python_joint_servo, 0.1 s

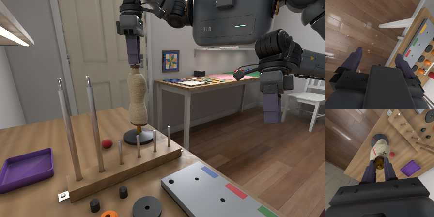R joints 124 35 -119 115 -70 21 -131, 441 -178 280, 0 0 -100, 88 47 0, 25. L joints 0 43 -43 142 30 -108 111, 329 224 123, 31 18 -93, 95 -10 30, 94. Torso joints 424. Base. Camera 860 217 297, -78 -54 -31, -56 83 -2
right.servo_j([2.165, 0.609, -2.083, 2.011, -1.230, 0.371, -2.288])
right.gripper.move(0.025)
left.servo_j([-0.009, 0.752, -0.750, 2.476, 0.516, -1.887, 1.930])
left.gripper.move(0.094)
torso.move(0.424)
base.move(0.000, 0.000, 0.000)

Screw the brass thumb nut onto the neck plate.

right.servo_j([2.147, 0.619, -2.060, 2.011, -1.250, 0.361, -1.901])
right.gripper.move(0.015)
left.servo_j([-0.008, 0.752, -0.751, 2.477, 0.515, -1.889, 1.931])
